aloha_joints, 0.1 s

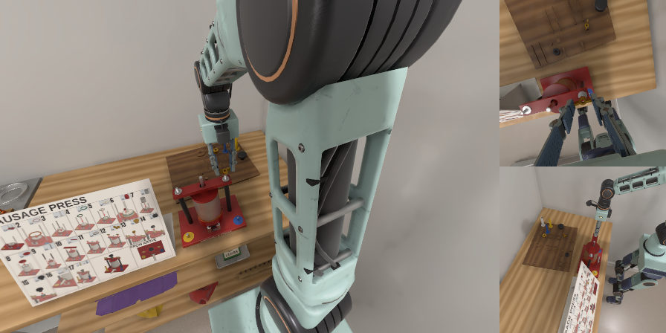R joints -12 8 -9 111 2 62 3, 435 27 279, 0 0 -100, -1 -100 0, 39. Torso joints 429. Base. Camera -3 106 709, 67 -25 -70, -36 -93 0
[-0.213, 0.139, -0.161, 1.933, 0.029, 1.075, 0.045, 0.28, 0.429, 0.000, 0.000, 0.000]

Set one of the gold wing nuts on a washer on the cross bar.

[-0.215, 0.157, -0.160, 1.927, 0.026, 1.076, 0.050, 0.21, 0.429, 0.000, 0.000, 0.000]
